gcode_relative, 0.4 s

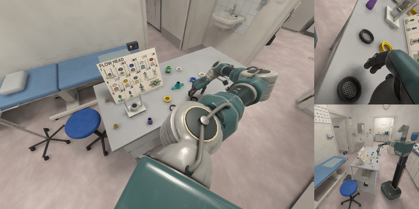R 40 -654 914, 0 0 -100, 72 69 0, 78, tips 15 1 124, 24 94 126, 6 93 126, -10 40 66, -22 39 60. Base. Head -64 55. Camera 80 -72 1511, 25 -51 -82, -90 -44 0

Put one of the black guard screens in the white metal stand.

G91 G1 X-0.4 Y1.6 Z-9.6 A0.0 B0.0 C0.0 S72.1
M100 (thumb) 0.0 0.8 0.0
M100 (index) -0.1 -0.8 0.0
M100 (middle) 1.0 0.2 0.0
M100 (ring) 0.1 -0.2 0.1
M100 (little) 0.7 0.0 -0.6
